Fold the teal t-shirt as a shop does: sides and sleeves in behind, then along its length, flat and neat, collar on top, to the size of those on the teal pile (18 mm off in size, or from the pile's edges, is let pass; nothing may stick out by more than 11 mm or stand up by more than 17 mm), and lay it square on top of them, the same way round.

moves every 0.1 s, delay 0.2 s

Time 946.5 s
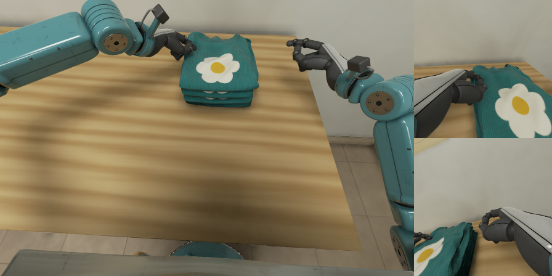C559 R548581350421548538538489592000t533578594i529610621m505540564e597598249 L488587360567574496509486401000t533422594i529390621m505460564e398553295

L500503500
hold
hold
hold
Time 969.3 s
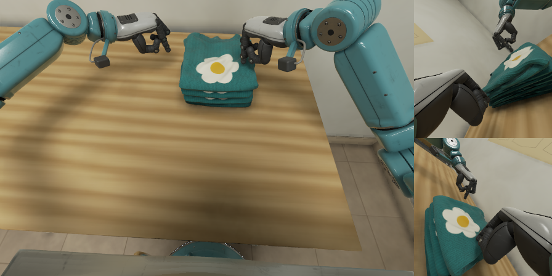C559 R523579354481595523443470577000t521544580i517547624m506543574e591578282 L470585372544585528425552459000t521456581i518452625m506456574e395562290

R501507500
R501506500
R500506500
R500506500
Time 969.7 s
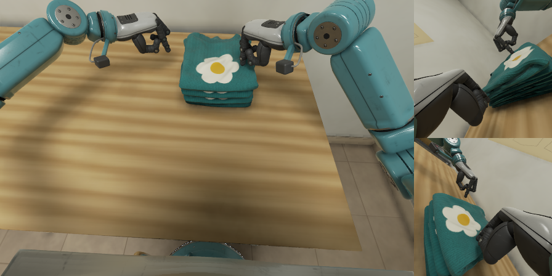C559 R523582355481595523443470577000t521544580i517547624m506543574e591579282 L470585372544585528425552459000t521456581i518452625m506456574e395562290

R500506500
R500506500
R500504500
hold
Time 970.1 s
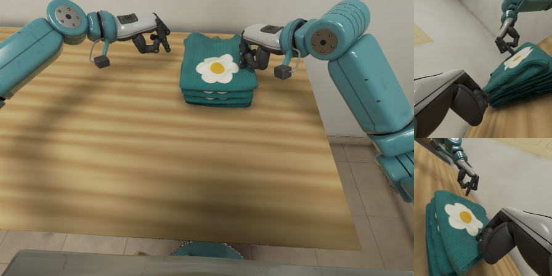C559 R523584355481595523443470577000t521544580i517547624m506543574e591580281 L470585372544585528425552459000t521456581i518452625m506456574e395562290

hold
R500501500i500501500
R500503500
R500505500
hold
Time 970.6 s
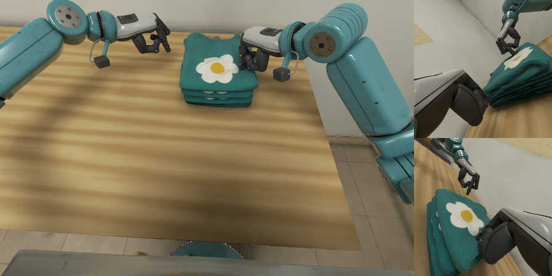C559 R523585355481595523443470577000t521544580i517547624m506543574e591581280 L470585372544585528425552459000t521456581i518452625m506456574e395562290

Ri499503501
hold
R500502500i499504501
hold
R500502500
